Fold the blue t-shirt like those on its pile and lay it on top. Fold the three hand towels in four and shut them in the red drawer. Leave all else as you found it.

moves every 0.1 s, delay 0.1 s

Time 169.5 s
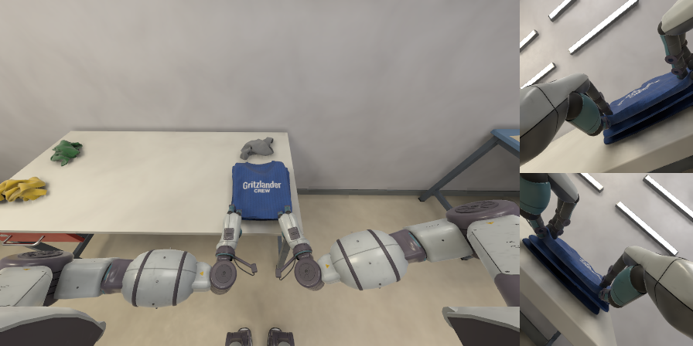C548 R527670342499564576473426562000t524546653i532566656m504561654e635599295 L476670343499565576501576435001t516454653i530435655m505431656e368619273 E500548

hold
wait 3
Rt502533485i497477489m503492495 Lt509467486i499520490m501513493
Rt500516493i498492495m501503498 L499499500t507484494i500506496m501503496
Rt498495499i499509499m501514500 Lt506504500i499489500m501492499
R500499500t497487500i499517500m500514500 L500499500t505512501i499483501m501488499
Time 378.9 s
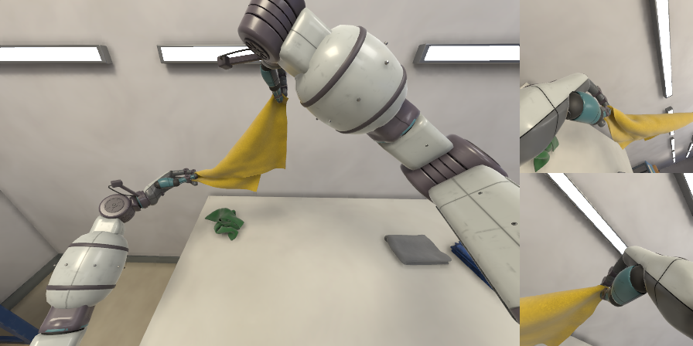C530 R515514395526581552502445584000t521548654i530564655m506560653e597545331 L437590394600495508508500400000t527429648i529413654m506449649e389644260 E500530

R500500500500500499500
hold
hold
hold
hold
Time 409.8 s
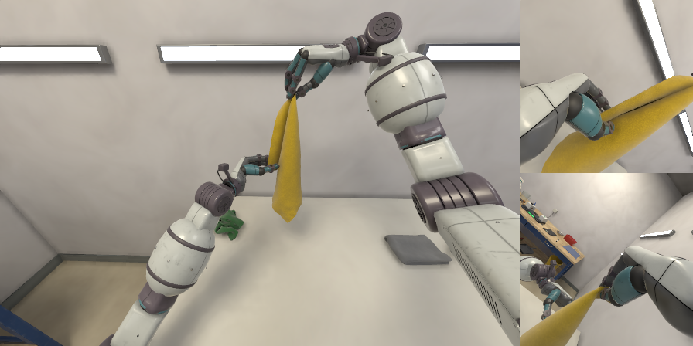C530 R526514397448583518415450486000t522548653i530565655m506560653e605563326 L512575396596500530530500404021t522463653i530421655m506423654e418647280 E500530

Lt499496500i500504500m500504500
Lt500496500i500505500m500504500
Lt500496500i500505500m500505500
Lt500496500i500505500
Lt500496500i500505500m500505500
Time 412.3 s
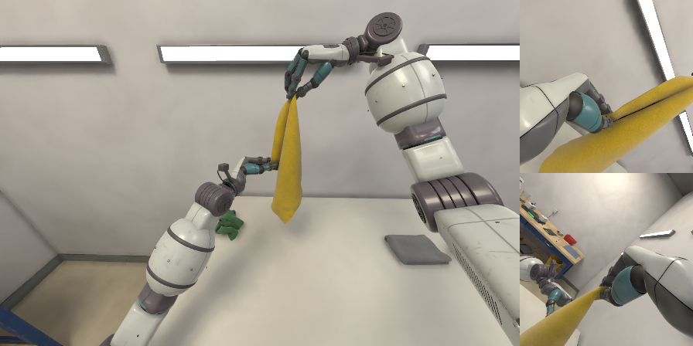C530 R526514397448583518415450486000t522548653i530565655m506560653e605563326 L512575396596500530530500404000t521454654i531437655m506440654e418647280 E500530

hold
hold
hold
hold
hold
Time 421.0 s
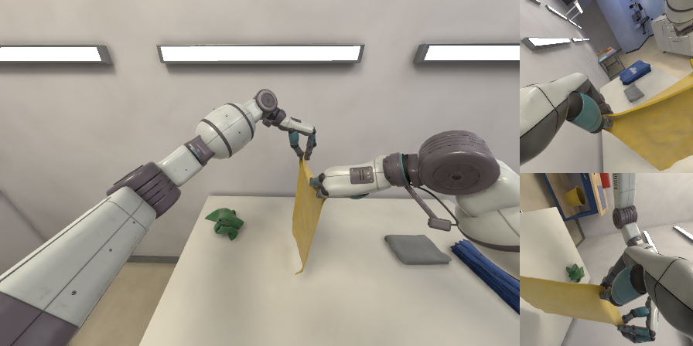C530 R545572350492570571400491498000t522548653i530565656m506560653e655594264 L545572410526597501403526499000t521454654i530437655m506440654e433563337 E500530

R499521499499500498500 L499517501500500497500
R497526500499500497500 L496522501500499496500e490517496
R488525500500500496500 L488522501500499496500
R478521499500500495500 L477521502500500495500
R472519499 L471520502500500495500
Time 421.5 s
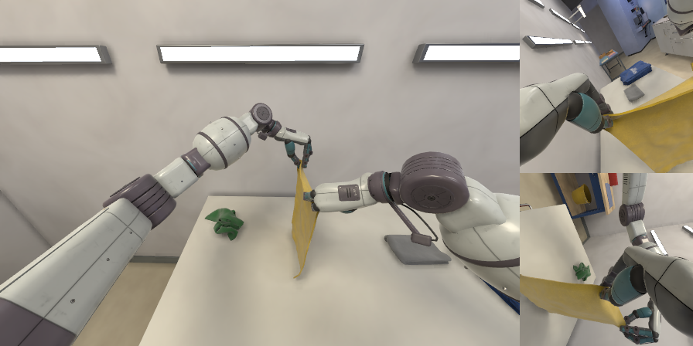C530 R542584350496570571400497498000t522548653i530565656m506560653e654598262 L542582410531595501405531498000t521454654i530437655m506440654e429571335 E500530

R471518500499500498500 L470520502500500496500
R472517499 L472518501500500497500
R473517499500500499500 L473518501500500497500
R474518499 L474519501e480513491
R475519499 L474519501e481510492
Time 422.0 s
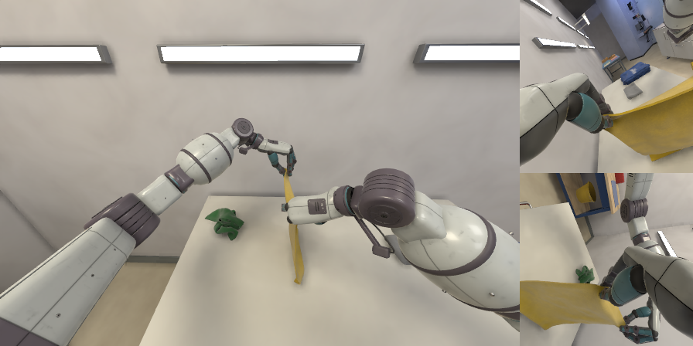C530 R528594350498570571400500498000t522548653i530565656m506560653e643607272 L528592410537593501407537499000t521454654i530437655m506440654e418582330 E500530

R475520499 L475520501e483511491
R475521499 L476521501e485512491
R476521499 L476521502e486511491
R477521499 L476522502e486511491
R477522499 L476522501e487511490
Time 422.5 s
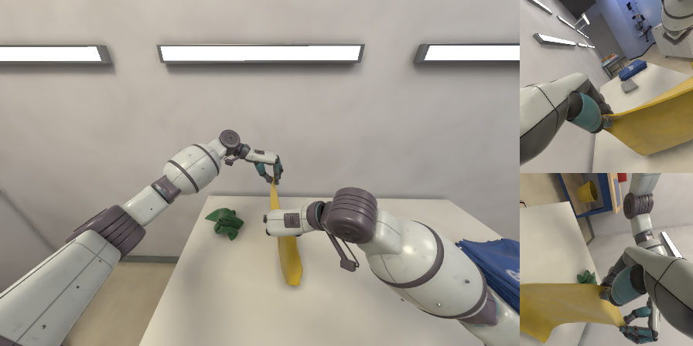C530 R515605350499570571400500498000t522548653i530565656m506560653e633617277 L515602410537593501407537499000t521454654i530437655m506440654e409587325 E500530

R477522499 L476523501e488511490
R477522499 L477521502e488510491
R477523499 L477523501e488510491
R476523499 L477524501e489509491
R475521499 L476521502500499502500
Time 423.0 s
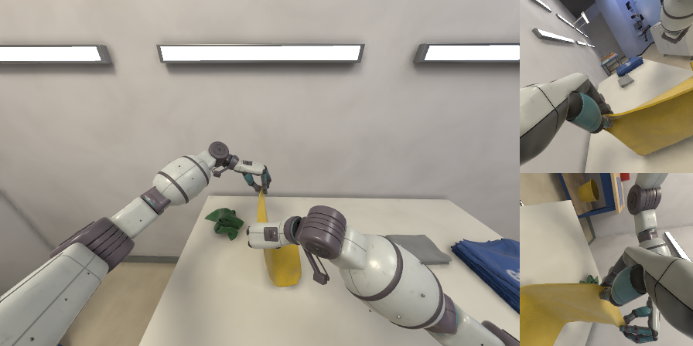C530 R503617350498570571400500498000t522548653i530565656m506560653e623627278 L503614410537593501407537499000t521454654i530437655m506440654e402593320 E500530

R473523499 L474523501500499503500
R473523499 L475523501500500504500
R480523499 L480522501500500505500
R488523499500500501500 L488523501500500506500
R498525498500500503500 L499525501500500509500
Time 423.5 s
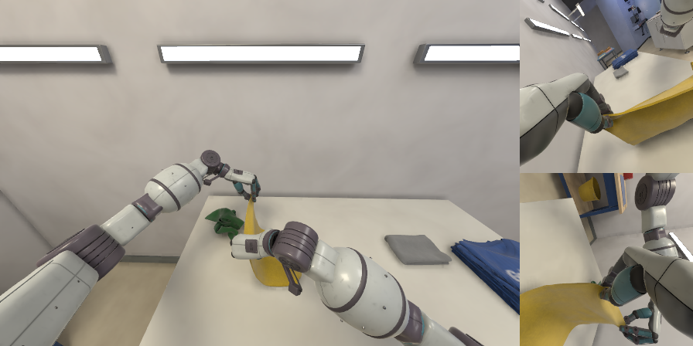C530 R491629351499570571400500498000t522548653i530565656m506560653e613635277 L492627411531595501405531499000t521454654i530437655m506440654e398596317 E500530

R505523498500500504500 L508524501500499512500
R509519498499500503500 L512519501500499511500
R509514499499500502500 L511514500500500508500
R505508500 L506508501500500504500
R501503499500500501500
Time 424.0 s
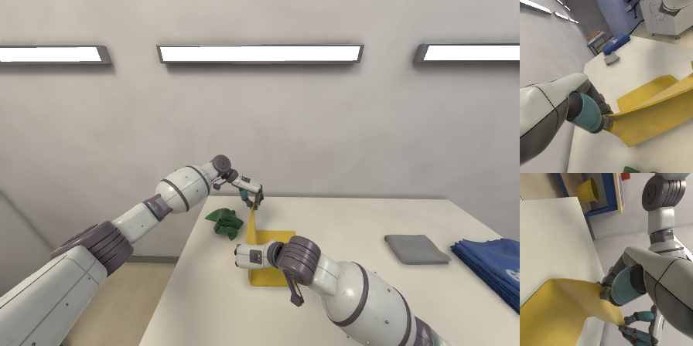C530 R493639351495571571400495498000t522548653i530565656m506560653e616638269 L494637411515599500401515499000t521454654i530437655m506440654e402595319 E500530

hold
hold
hold
hold
hold
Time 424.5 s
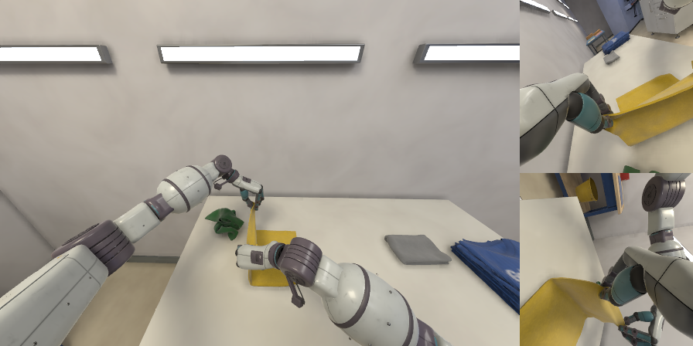C530 R494639351495570571400495498000t522548653i530565656m506560653e617638267 L495638411514599500401514498000t521454654i530437655m506440654e403595320 E500530

hold
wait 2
R504504499 L504504500500500502500e501497502
R508508499499500501500 L510508500500500503500e505497504
R513513498498500503500 L517513500500499504500e511499505
R517516498498500504500 L521516499500499505500
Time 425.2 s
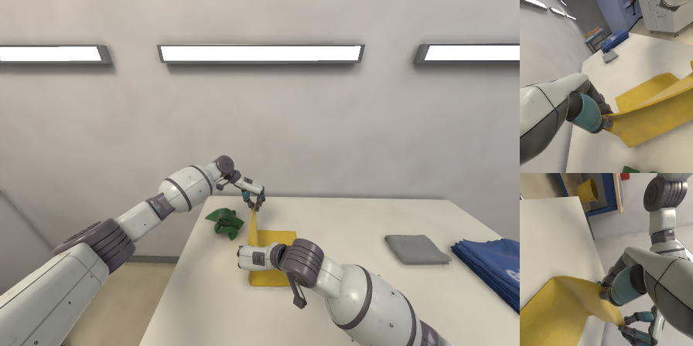C530 R495641350494570571400494498000t522548653i530565656m506560653e619638266 L496639410512599500401512499000t521454654i530437655m506440654e404594321 E500530

R519517498498500504500 L523516499501500505500
R519517498498499504500 L523517499501500506500
R518517498498500504500 L523517499500500506500
R519517499498500504500 L523517499500500506500
R520517498498500504500 L523518499501500506500
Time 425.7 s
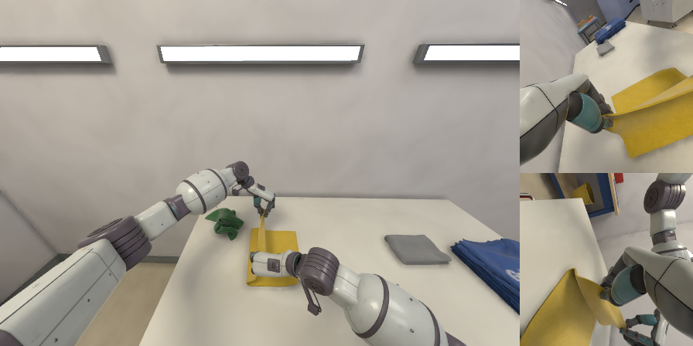C530 R504649350489572569401487498000t522548653i530565656m506560653e629634256 L507648410502600500400502499000t521454654i530437655m506440654e414595324 E500530

R520516498498499504500 L524516499501499506500
R520517498497499504500 L524517499500499506500
R521517498497500505500 L524516499500500506500e525497507
R521516498497500505500 L524517498501500506500e525497506
R522515498497499505500 L524515498501500506500e527498505
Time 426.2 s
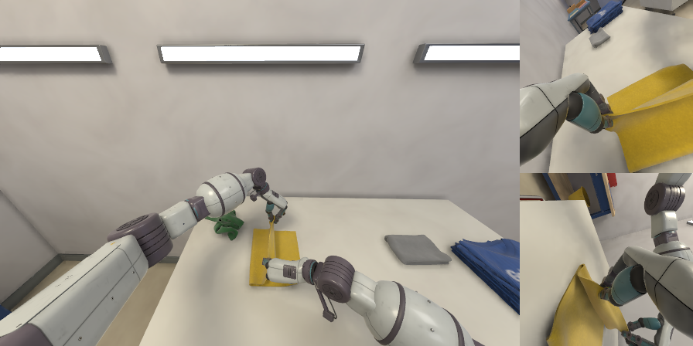C530 R515658349483573566402479498000t522548653i530565656m506560653e640626249 L520658409491600499400491498000t521454654i530437655m506440654e427595328 E500530

R522514498497499506500 L525514499500500506500e530497505
R523515499496499506500 L525515498500500507500
R524514499496499507500e521469502 L526515498501500508500
R524513499496499507500e519468503 L526513499501500508500
R523513499496499506500e514477500 L524513499500500507500
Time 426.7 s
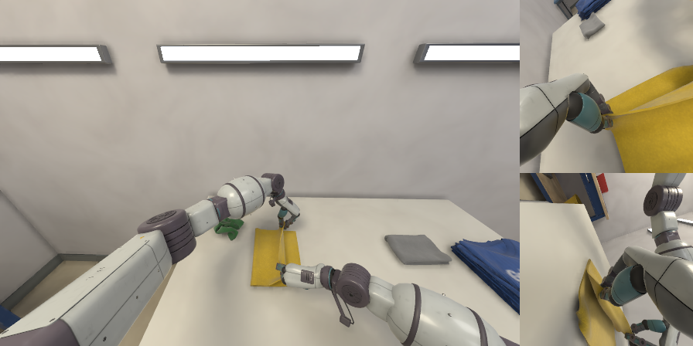C530 R526666348474575562405469498000t522548653i530565656m506560653e651612247 L532666408478598499402478498000t521454654i530437655m506440654e443593330 E500530

R521513500497499505500e506494491 L521512500500500506500
R517511499497499504500 L518511499501501505500
R514508499498499504500 L515508499501501505500
R510506499498500503500 L510505500501500504500e519493501
R505504499 L505502501
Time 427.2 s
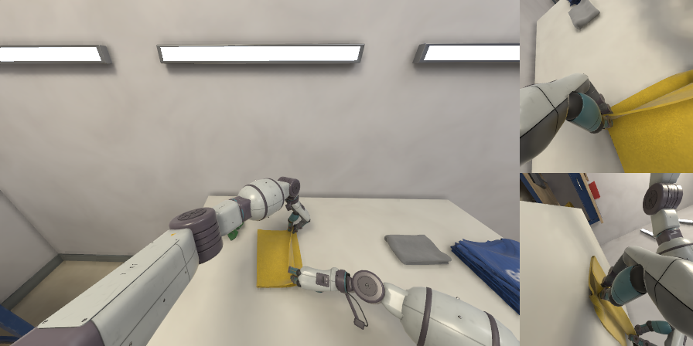C530 R536672348467575557408461497000t522548653i530565655m506560653e654610242 L542672407467594499406467498000t521454654i530437655m506440654e462592330 E500530

L501500502
hold
hold
R500500499498499502500 L500499500500500502500
R501500499496497504500 L501500500500500504500
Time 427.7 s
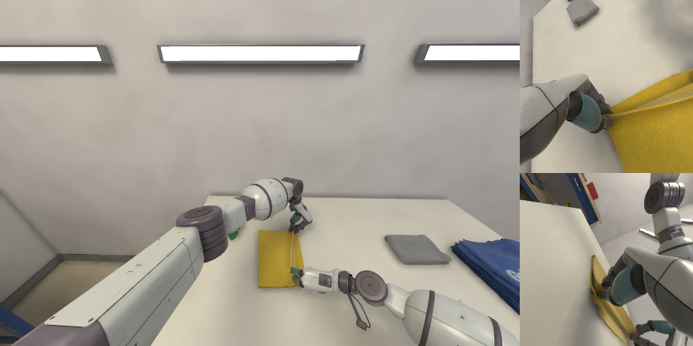C530 R538673348466575557408460498000t522548653i530565655m506560653e654611241 L544673407466594500406466498000t521454654i530437655m506440654e464590330 E500530

R502500500494496506500 L502500501500500507500
R502500500492495508500 L502500502500500509500
R501500500491495509500 L503500502500501510500
R501500500491495509500 L502501502500501511500
R502500500491495508500e493509504 L502500502500500511500
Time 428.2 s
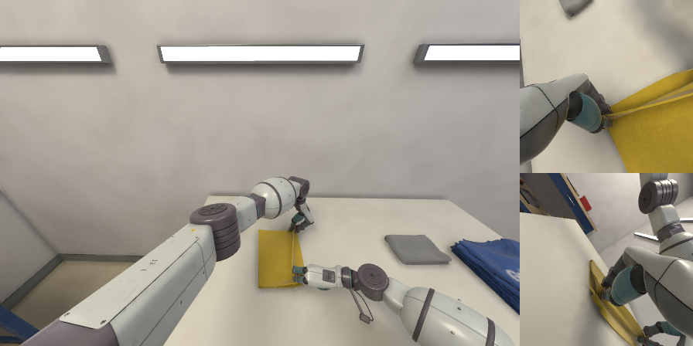C530 R538673348454576546414449497000t522548653i530564655m506560653e650617239 L544673407454589499411454498000t521454654i531437655m506440654e475587329 E500530

R502500499492495508500 L502500502500500511500
R501500499492494509500 L502500502501500511500
R501500499491494509500 L501499500501501509500e554489478
R501500499492495507500 L500498500501501505500e532493486
R500500499494497505500
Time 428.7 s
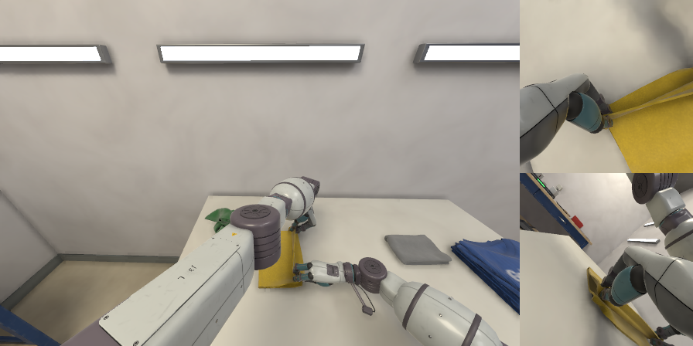C530 R538672348439573531423437497000t521548653i530564655m506560653e645623241 L544673407439579498421439499000t521454654i531437655m506440654e501582321 E500530

L498499501501500501500
R498500498498499501500
hold
hold
hold
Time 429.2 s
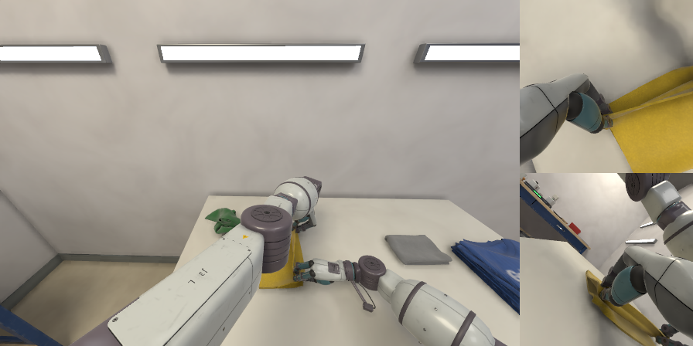C530 R539672348435572526426433498000t521548653i530564655m506560653e644624243 L544672407437578499422437498000t521454654i531437655m506440654e504581320 E500530

hold
Rt505536483
Rt504530487i498478490m501496497 Lt504467485i498520490m500506495
Rt502511495i499495497m500507500 Lt502486494i499503497m500494498
Rt500493499i499512500m500515501 Lt500505499i499493498m500483501
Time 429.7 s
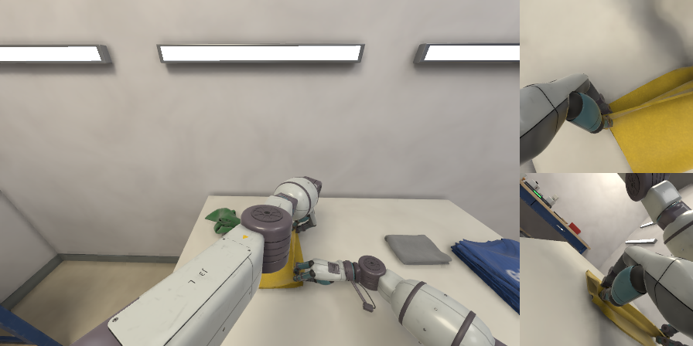C530 R538672348435572526426433498000t521548653i531564655m506560653e644624243 L544672407437578499422437498000t521453654i531437655m506440654e504581320 E500530

Rt500488500i498511499m499517502 Lt500512500i499484500m501485500
Rt502486501i499515498m500516502 L499500501t500514501i499485499m500485501
Rt501492501i500509499m500508501 Li500490500m500494500e500500499
Rt500497500i500504500m500502500 Lt500502500i500498500
Ri500499501 Li500502501m500501500
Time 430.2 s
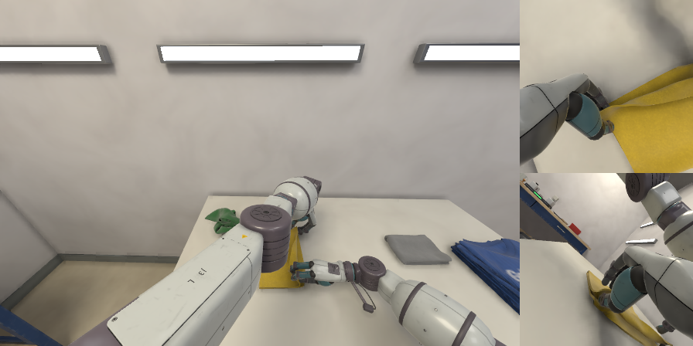C530 R538672347435572525426433498024t522536653i530580654m506581654e644624243 L544672408437578499422437498025t521464653i529419654m506419654e504581320 E500530

Rt500503500i500502500
Rt500507499i500500499 Lm500501500
Rt501511498i500497499m500498499
Rt501511497i500494499m500497499
Ri500496499
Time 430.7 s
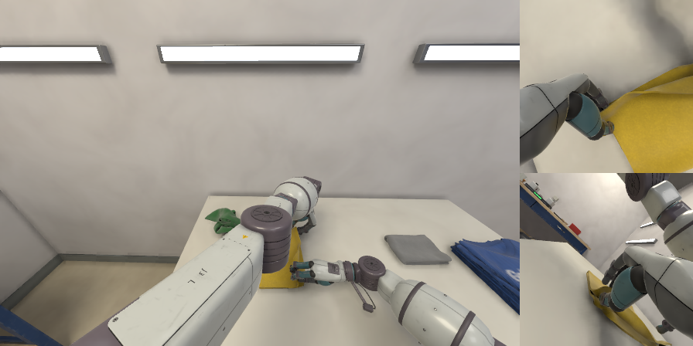C530 R538672347435572525426433498017t522543652i530580654m506580654e644624243 L544672408437578499422437498023t521464653i529421655m506420654e504581320 E500530

hold
Rt499498501i500501500 L501500500
R505500500500500499500t499495502i500503501m500501501 L504499499500500499500e492501504
R510499500500500498500t499494502 L509497498500500497500e482502509
R516496500500500496500t499489502i500502501m500502501e512485500 L512495498500500494500e473502513
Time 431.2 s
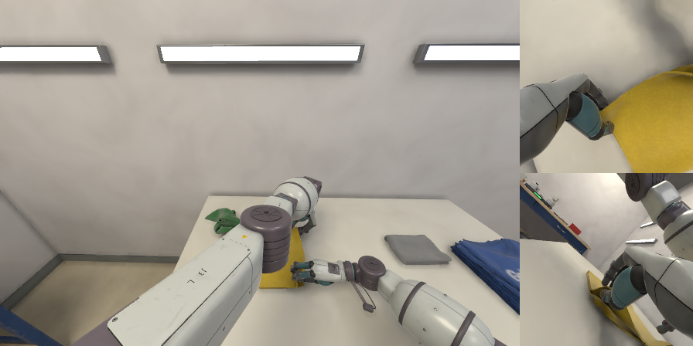C530 R539672347435572525425433498010t522547651i530577653m506578653e644623243 L545672407438578499422438498023t521464653i529421655m506420654e503581320 E500530

R518494499500500495500i500501501e515481500 L514492498500500492500e470502514
R518492500499500494500 L511489497500500491500e462500516
R515490499498500493500 L508488495500499490500
R513485501498501491500 L504485495500498489500
R511483500497501490500 L502483495500498488500
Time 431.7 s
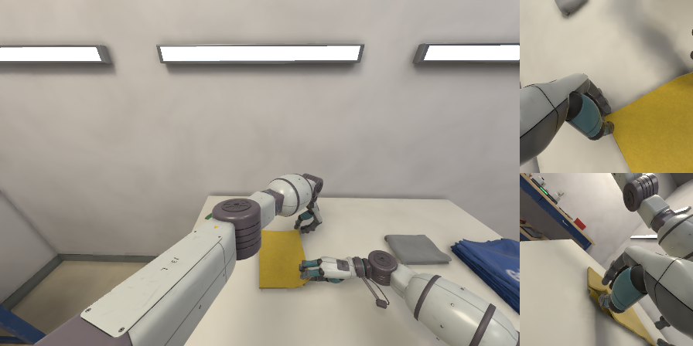C530 R548669347443578524419441499022t521537653i530580654m506580654e651614243 L552668406449586500414449497023t521464653i529421655m506420654e485582328 E500530

R509479500497501491500 L501479495500498487500
R508477500497501491500 L500477495500497487500
R505479500497501493500 L499480495499498490500
R503484500498500495500 L499485496499499493500
R502493500 L500493497499499496500e488498502
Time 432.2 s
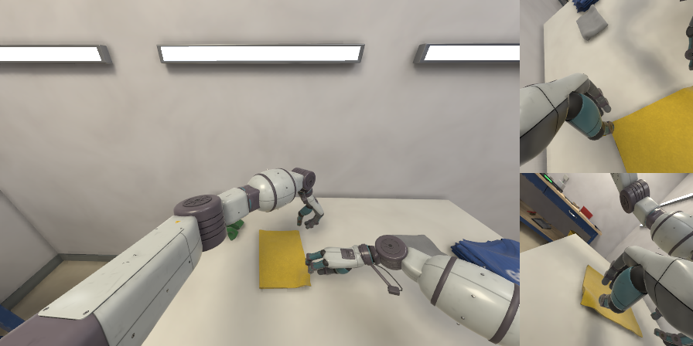C530 R554658347457588521410456504022t521537653i530580654m506580654e659599246 L554657403468595499406468494023t521464653i529421655m506420654e463583333 E500530

hold
hold
R500500500
R500499500500501500500t500498500i500502500m500502500 L498499500t500502500i500498499m500498500
R501497503499504499500t500494500i500505500m500505500 L493496498501497499500t500505500i500494499m500495500
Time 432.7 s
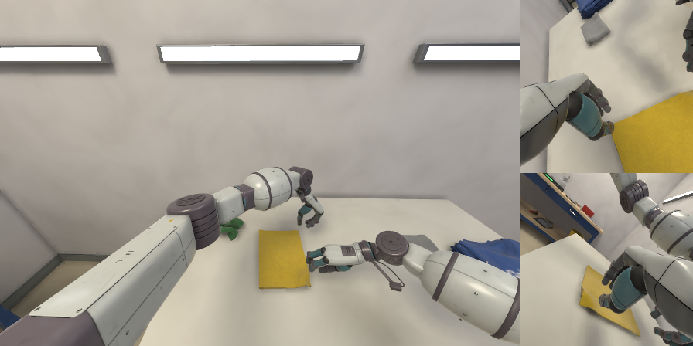C530 R554657347459589520410457504022t521537653i530580654m506580654e659598247 L554656402471596498405471493023t521464653i529421655m506420654e459583333 E500530

R502496506497507498500t500491500i500509500m500508500 L487494496501494498500t500508500i500491500m500492500
R504495510496511497500t500492500m500508500e506485503 L478492493501491496500t500508500i500492500m500492500
R505494512496514496500i500505500m500505500 L472491491501488495500
R504493513496515495500 L471491490501487494500
R502495513495515495500 L472492489501487494500
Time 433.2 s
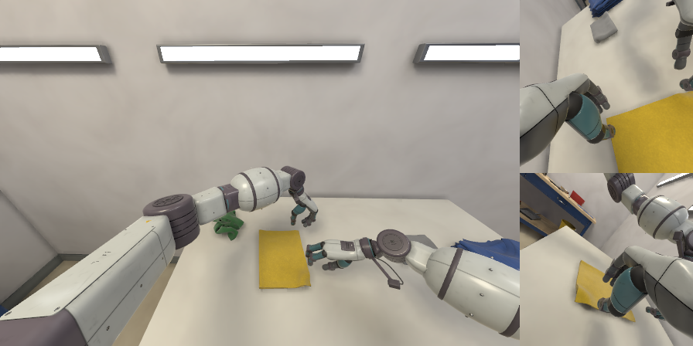C530 R556655351466592521410462521041t521528653i530589654m506589654e662592248 L545652399476597497405476480041t521473653i530411654m506411654e442583333 E500530

R502496513495516496500 L473494489501487495500e454502493
R501497513496516496500 L475495490501487495500e457501491
R500497513496516496500 L476496490501487495500e461503489
R499498513495516496500 L477498489501487495500e463505488
R499500513495515496500 L478499489501487495500e465506487
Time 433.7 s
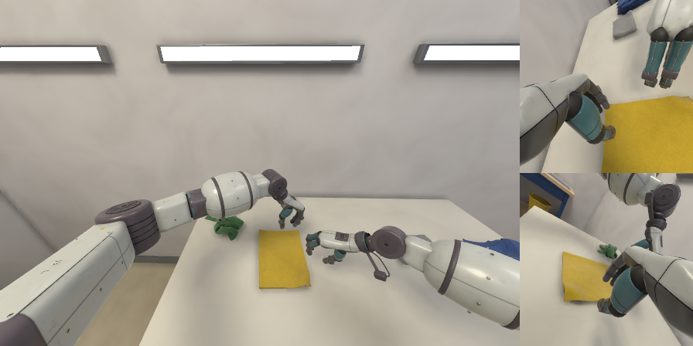C530 R557653358480596520418472550042t521527653i530589654m506589654e662587252 L532649394486599496411486456042t521473653i530411654m506411654e418585329 E500530

R498500513496515496500 L479500489501486495500e468506487
R496500514496515497500 L480501489501485496500
R494502515495515499500 L480503488501484497500
R491504516495515500500 L479507487501484498500
R489505517496515499500 L479509487501484498500
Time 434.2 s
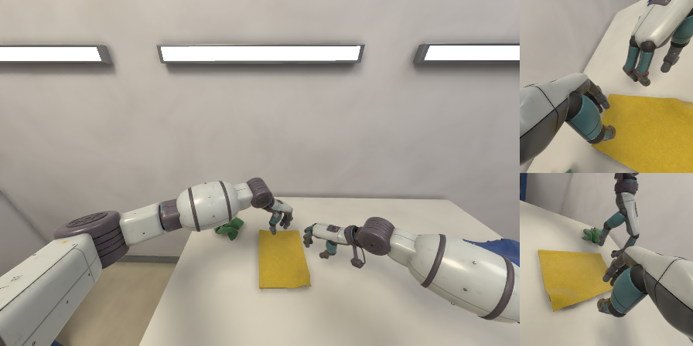C530 R556653366489598515434482573042t521527653i530589654m506589654e658592258 L521649387496600496426494433042t521473653i530411654m506410654e401589322 E500530

R486507516496515499500 L480511487501483497500
R484508515495514499500 L481512487501483497500
R484510514495514499500 L484514488501484498500e486514485
R485511512495514499500 L486515490502484498500e490514486
R486514509495515499500 L489517491502483498500e494517487
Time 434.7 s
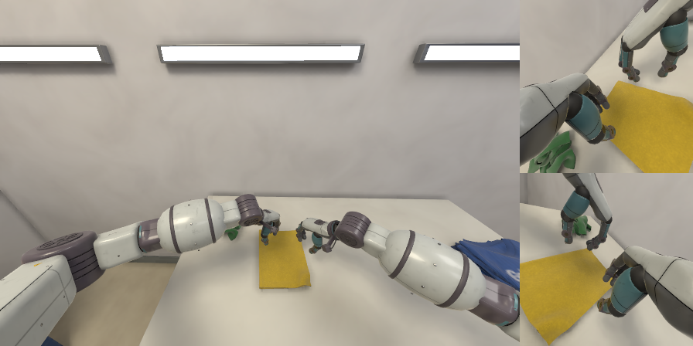C530 R549656374492599508456490589042t521527653i530589654m506589654e648605267 L510655381502600498450499413042t521473653i529411654m506410654e390597312 E500530

R487515507496514499500 L491520493501484498500
R490520504497510499500 L496524496501488499500
R493524502498507499500 L499527498501492499500
R495526500 L500527499
R497524499e494507499 L500523500
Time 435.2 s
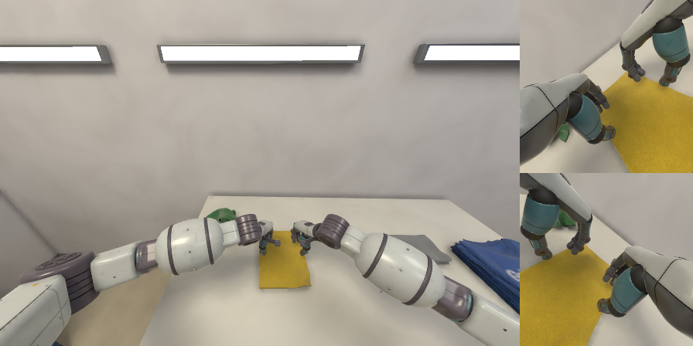C530 R544666377494600502477497597042t521527653i530589654m506589654e638616272 L507667378506600501474503404042t521473653i529411654m506410654e390607306 E500530

R499514499500500500500 L500513500
hold
hold
R500500500
hold
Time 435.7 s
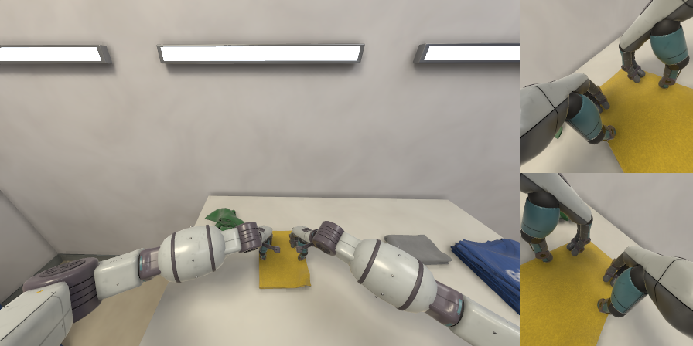C530 R543672377494600502477497597042t521527653i530589654m506589654e636618272 L507673378506600501474503403042t521473653i529411654m506410654e390610304 E500530

R500503501 L500502501
R500505500 L500505501
R500506500 L500506500
R499505500 L500506500
R499505500 L500506500e501499501
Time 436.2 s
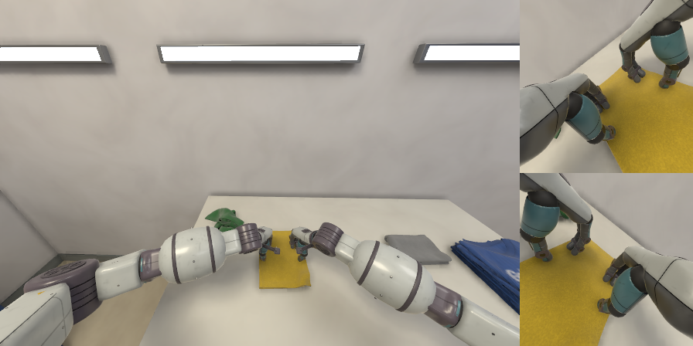C530 R543674377494600502477497597042t521527653i530589654m506589654e636618271 L507675378506600501474503403042t521473653i529411654m506410654e391611304 E500530

R500505500 L500506500
R500504500t501500500 L500503500
hold
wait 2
R500503500t501499501 Li501500501m500500501
L500503500
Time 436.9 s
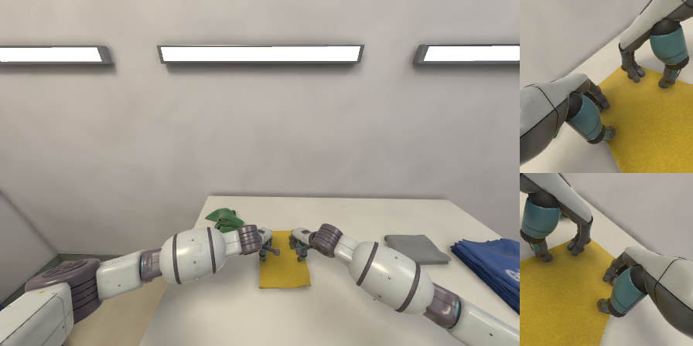C530 R543676378494600502477497597042t521527653i530589654m506589654e636619271 L507676378506600501474503403042t521473653i530411655m506410655e391610305 E500530

hold
R500504500
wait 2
Rt501504500i500497500m500497500 Lt500497501i500505500m500504500
Rt501505500i500496500m500496500 Lt500496501i500507500m500506500
Rt500506500i500496500m500496500 Lt500495500i500507500
Rt500505500i500495500m500496500 Lt500493500i500507500m500506500
Rt500505500i500495500m500496500 Li500507500m500505500
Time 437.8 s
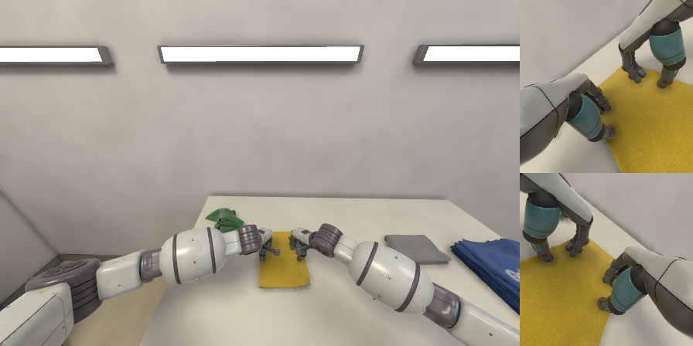C530 R542676378494600502477497597034t521531654i530586654m506586654e636619272 L507676378506600501474503403033t521470654i530417655m506416655e391611305 E500530

Rt500505499i500495500m500496500 Lt500494500i500508500m500505500
Rt500506499i500495500m500496500 Lt500494499i500508499m500505500
Rt500505500i500495500m500496501 Lt500493499i500509499m500505500
Ri500495500m500496500 Li499508499m500505500
Rt500504500i500494500m500495500 Lt500495500i499507499m500505500
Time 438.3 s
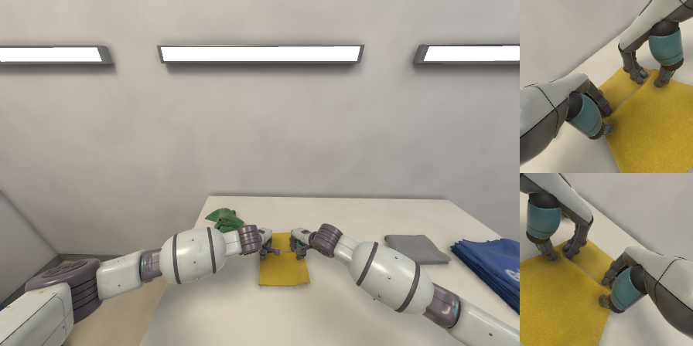C530 R542676378494600502477497597022t521537653i530579655m506580655e636619272 L507676378506600501474503403016t521462653i530428655m506424654e391611305 E500530

Rt500505500i500494500m500495500 Lt500495500i500507499m500505500
Rt500506500i500494500 Lt500495500i500507500m500505500
Rt500505500i500493500m500495500 Lt500493500m500505500
Rt500506499i500493499m500495500 Lt500498499i500507498m500506499
Rt500507499i500492499m500495500 Lm500506499
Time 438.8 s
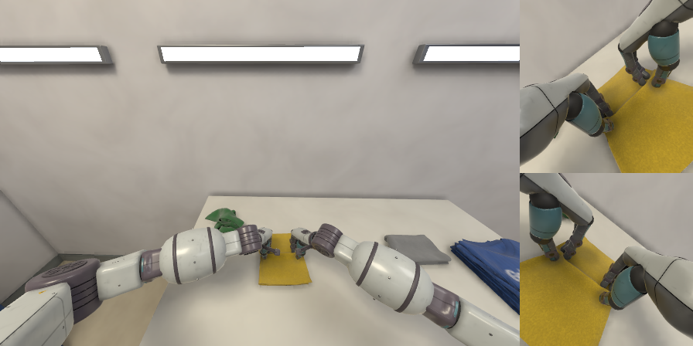C530 R542676378494600502477497597010t521541654i530571656m506573655e636619272 L507676378506600502474503403008t521460654i530434656m506429655e391611305 E500530

Rt500504500i500492499m500495500 Lm500507499
Rt500501500i499492499m500494500
Ri499498499m500494499 Lm500506499
Rt500505499i499497499m500498499 Lt501483496i499509497m500505497
Rt501519495i499487496m500494497 Lt503469490i498517493m501509495
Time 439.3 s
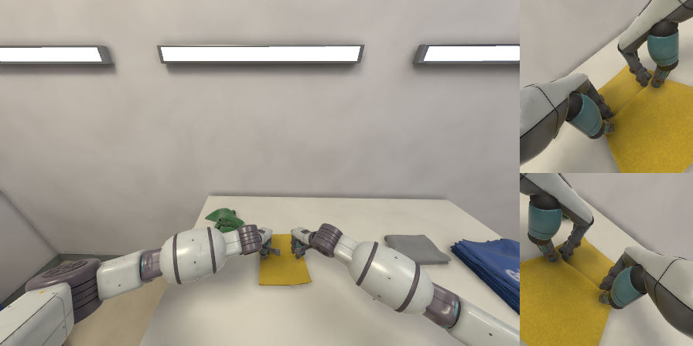C530 R542675378494600502477496597005t521540654i530565656m506568655e635619272 L507676378506600502474503403006t521463654i530439654m506435655e391611305 E500530

Rt503532489i499480492m501490495 Lt505459484i498524488m501512493
Rt505542482i499473487m501486493
Li493521489
Lt504464484i496524488m501509495
hold
Ri499472487 Lt505464485
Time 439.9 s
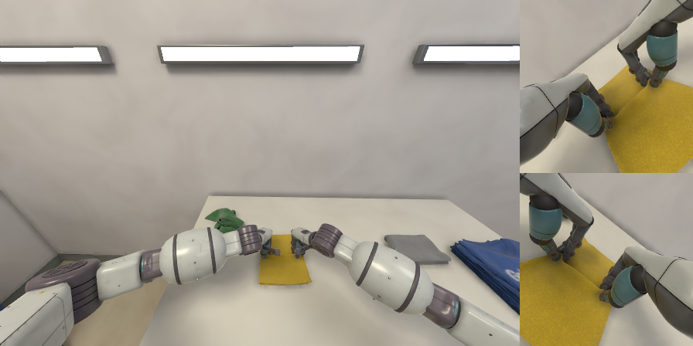C530 R542676378494600502477497597001t521544654i529565656m506567655e635619272 L507676378506600501474503403000t521457653i531438655m507439653e391611305 E500530

hold
hold
Lm500510495
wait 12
R502499500 L499498501
R502493500 L499492501
R502485501 L498484501500500501500
R501477501 L498477501
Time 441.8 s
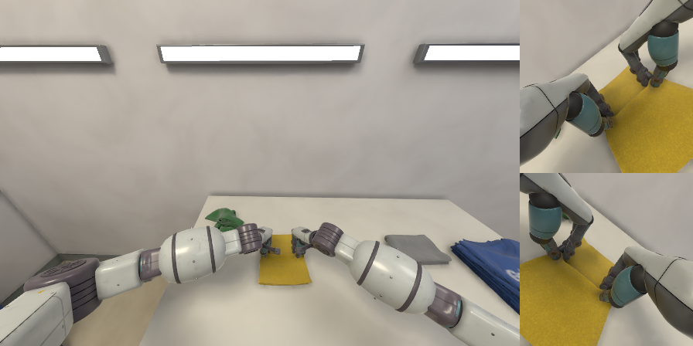C530 R542673377494600502477497597001t521544654i530565656m506567655e636619271 L507674378506600501474503403000t521456653i531438655m507438653e391610304 E500530

R501474500500500499500 L499475500
R502476499 L499477499e497488506
R502476500 L499476500e497487507
R503474502 L500474501500500501500e498488507
R505473502501500500500 L502474501501500501500e500489507
